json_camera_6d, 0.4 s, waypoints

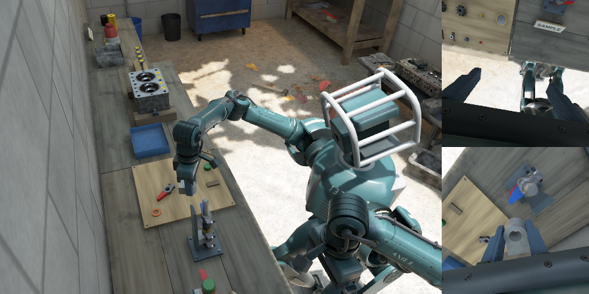R -90 122 1090, 0 76 65, -17 64 -75, 33. L 213 275 738, 0 76 65, -29 -62 73, 110. Base. Camera 1844, 0 -76 -65
{"right": {"position": [-0.090, 0.122, 1.090], "rotation": [0.985, 0.113, -0.133, -0.174, 0.641, -0.747], "gripper": 0.033}, "left": {"position": [0.213, 0.275, 0.738], "rotation": [-0.957, 0.189, -0.218, -0.289, -0.622, 0.727], "gripper": 0.110}, "base": [0.000, 0.000, 0.000]}

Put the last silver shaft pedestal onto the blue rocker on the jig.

{"right": {"position": [-0.060, 0.127, 1.053], "rotation": [0.948, -0.209, 0.240, 0.319, 0.618, -0.719], "gripper": 0.021}, "left": {"position": [0.214, 0.274, 0.738], "rotation": [-0.958, 0.188, -0.218, -0.288, -0.623, 0.727], "gripper": 0.110}, "base": [0.000, 0.000, 0.000]}
